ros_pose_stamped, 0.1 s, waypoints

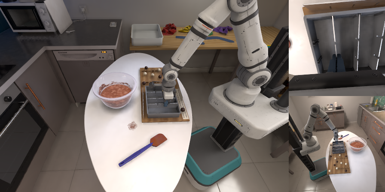R 444 -169 64, -1 1 -100, -40 -92 0, 1. Base. Camera 818 307 688, -32 -65 -69, -90 44 1
pose: {position: {x: 0.4444, y: -0.1686, z: 0.0641}, orientation: {x: -0.979, y: 0.205, z: 0.005, w: 0.002}}
gripper: {position: 0.0011}
base: {forward: 0.0000, left: 0.0000, turn_left: 0.000}

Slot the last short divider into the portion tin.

pose: {position: {x: 0.4444, y: -0.1686, z: 0.0561}, orientation: {x: -0.980, y: 0.199, z: 0.004, w: 0.003}}
gripper: {position: 0.0005}
base: {forward: -0.0001, left: 0.0000, turn_left: -0.001}
